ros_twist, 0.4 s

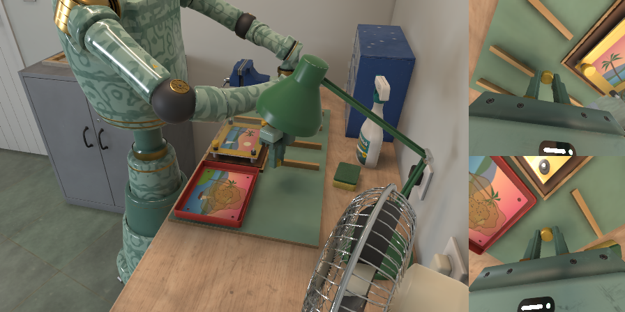R 480 -141 964, -1 1 -100, 45 89 1, 24. L 463 150 980, 1 -1 -100, -91 -42 -1, 23. Base. Camera 584 -968 1534, -22 80 -56, 97 26 -1

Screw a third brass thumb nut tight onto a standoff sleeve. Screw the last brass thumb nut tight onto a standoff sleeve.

right_twist: {linear: {x: -0.074, y: 0.057, z: 0.051}, angular: {x: 0.03, y: -0.02, z: 2.19}}
right_gripper: {position: 0.013}
left_twist: {linear: {x: -0.218, y: -0.072, z: 0.014}, angular: {x: -0.01, y: 0.02, z: 2.04}}
left_gripper: {position: 0.013}
cmd_vel: {linear: {x: 0.000, y: 0.000}, angular: {z: 0.000}}
